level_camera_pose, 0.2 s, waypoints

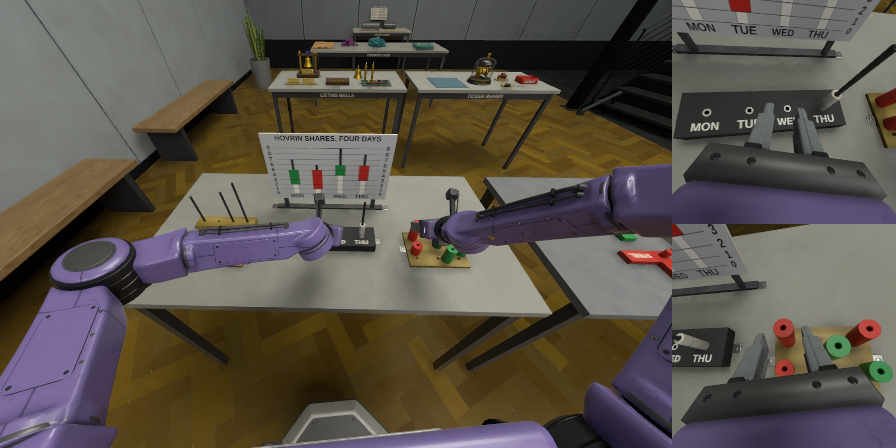R 269 502 476, -8 67 74, 99 0 11, 48. L -14 502 458, 19 66 73, 97 0 -25, 30. Base. Head -4 46. Camera 608, 0 72 69, 100 0 0
R567626369492567574599500511048 L496625365519566573597500475030 B500500500 E500500

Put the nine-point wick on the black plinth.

R567626369492568573599500511048 L466620370514565575598500481030
